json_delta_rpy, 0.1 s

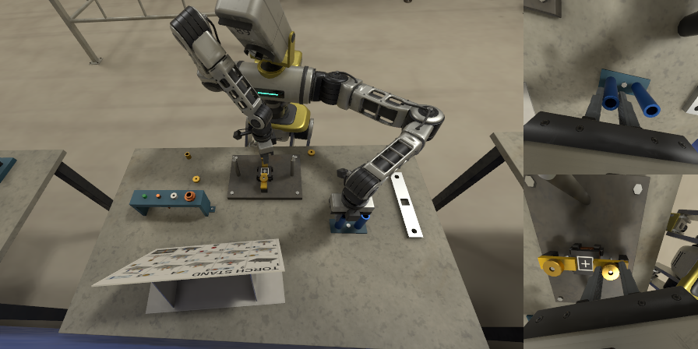R 258 13 73, 0 1 -100, -88 -47 0, 29. L 447 315 81, 0 0 -100, -20 98 0, 25. Base. Camera 781 183 800, -51 -19 -84, -24 97 -7

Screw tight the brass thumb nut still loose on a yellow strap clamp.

{"right": {"rotation": {"roll": 0.1, "pitch": 0.0, "yaw": -10.8}, "grip": 0.00}, "left": {"grip": 0.00}}
